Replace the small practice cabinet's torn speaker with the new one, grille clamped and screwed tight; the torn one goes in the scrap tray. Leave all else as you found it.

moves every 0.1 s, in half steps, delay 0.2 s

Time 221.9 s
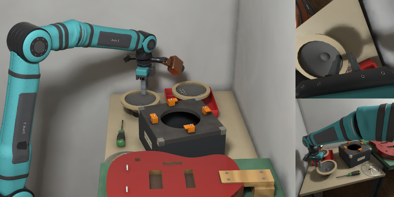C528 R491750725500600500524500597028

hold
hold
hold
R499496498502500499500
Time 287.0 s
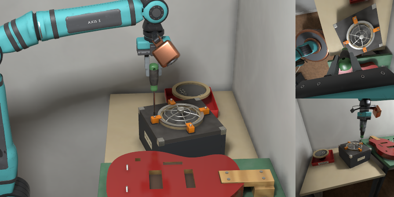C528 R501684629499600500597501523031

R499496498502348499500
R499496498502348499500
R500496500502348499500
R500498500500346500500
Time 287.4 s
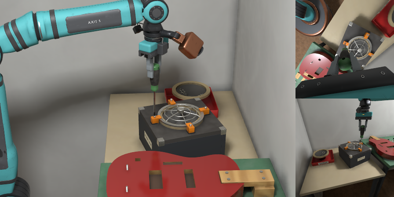C528 R502684629499600500548501588031

R501498502500346500500
R500498503500346500500
R500496503500346500500
R498496501500348500500
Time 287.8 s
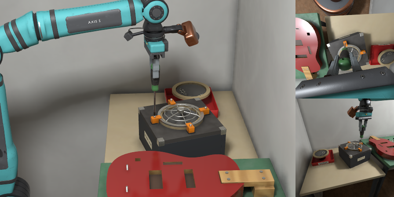C528 R502684629500600499468501595031

R498496501501348502500
R497498502501348502500
R497498502501346502500
R497498502500352500500
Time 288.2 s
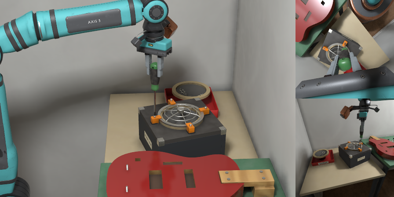C528 R502684629501600499408501540031

R497502502500388500500
R498508501500438500500
R497510500500512500500
R499506498500578500500
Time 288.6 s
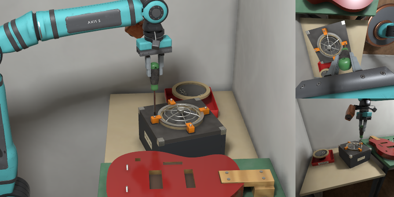C528 R502684630501600500407501463031

R499504498500622500500
R499504498500644500500
R498504497500650500500
R496504498500654500500
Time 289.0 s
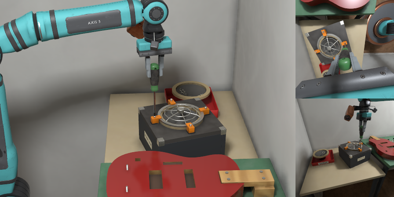C528 R502685630500600500401500484031

R495504496500654500500
R496504498500656500500
R494504499500656500500
R494504499500656500500
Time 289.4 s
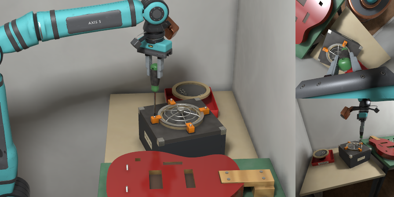C528 R502685629500600500421500561031

R494504499500654500500
R494504499500654500500
R494504502500654500500
R494504502500656500500
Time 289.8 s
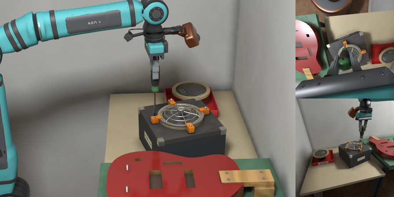C528 R502685629500600500492500600031

R495504503500656500500
R495504503500656500500
R497504502500654500500
R497504502500654500500
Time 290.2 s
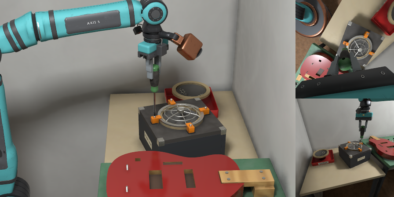C528 R501685629500600500568500573031

R497504502501654502500
R498504504501656502500
R498504504500656500500
R500504503500656500500
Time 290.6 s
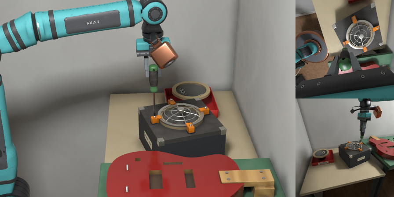C528 R501685629500600500600500499031

R500504503500652500500
R500504500501618502500
R500504500501572502500
hold
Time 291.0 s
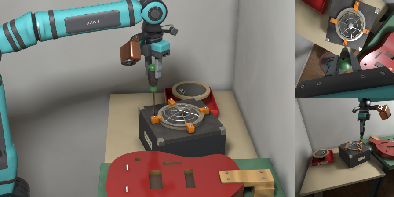C528 R501685630500600500567499426031

hold
hold
hold
R497496500500502500500
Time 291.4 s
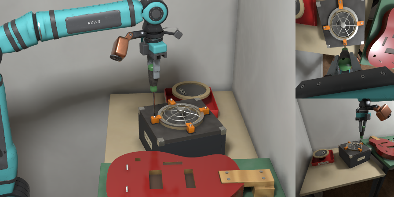C528 R501685630500600500541500409031

R497490500500496500500
R497488500500456500500
R494488499502412499500
R496492498502374499500
R496496498500358500500
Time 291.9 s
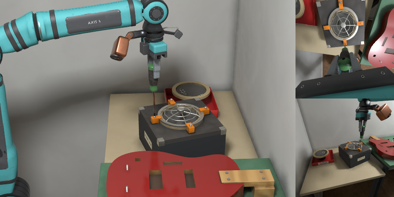C528 R502684630500600500545500411031

R496496498499350498500
R496498498499348498500
R496496498499346498500
R498496497500346500500
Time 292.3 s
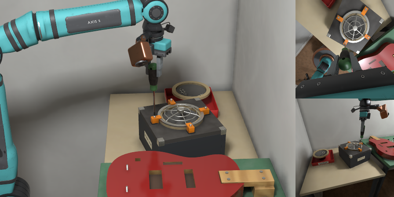C528 R501684630499600500593501462031

R499496498502348499500
R500498497502348499500
R499498498502348499500
R499496498502346499500
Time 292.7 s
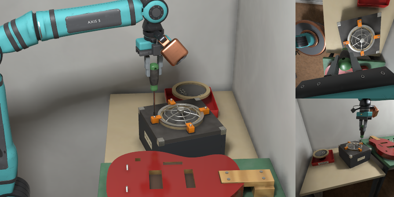C528 R501684629499600499590501543031

R500496500500346500500
R500496500500346500500
R500498500500348500500
R500498500502348499500
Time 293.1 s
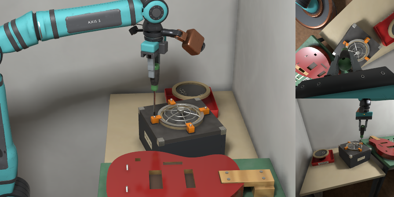C528 R502684629500600499529501596031

R498498501502348499500
R498496501501346502500
R498496501501346502500
R500496503501346502500
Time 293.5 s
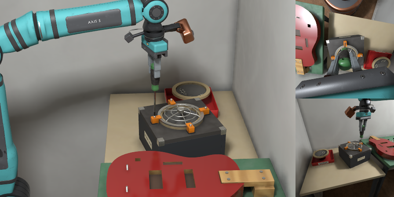C528 R502684629500600499449501586031

R500498503500348500500
R497498502500348500500
R497498502500352500500
R497502502500388500500
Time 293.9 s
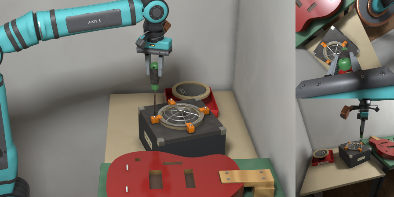C528 R502684629500600500402500520031

R498508501500438500500
R497510500498512501500
R497506500498578501500
R499502498500622500500
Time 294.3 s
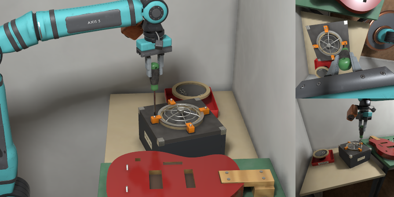C528 R502684630501600500410501456031

R498502497500642500500
R498502497502650499500
R495502496500654500500
R496502498500654500500
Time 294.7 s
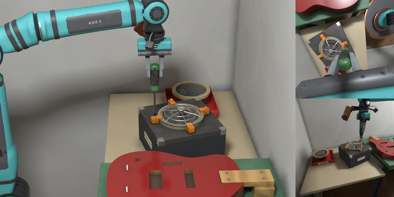C528 R502685630500600500400500504031

R496502498500654500500
R494502499500654500500
R494502499500654500500
R493502500500654500500
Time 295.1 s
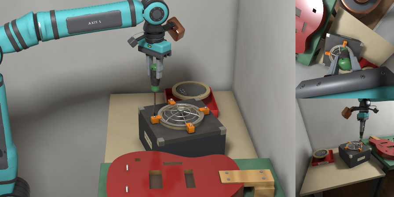C528 R502685629500600500435500576031

R493502500500656500500
R494502502500656500500
R494502502500656500500
R495502503500654500500
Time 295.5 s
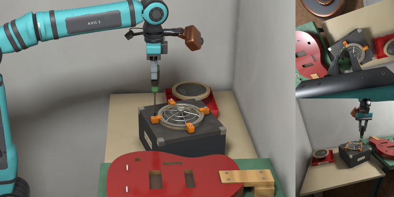C528 R502685629500600500512500599031

R497502502500654500500
R497502502500654500500
R497502502500654500500
R497502502500654500500
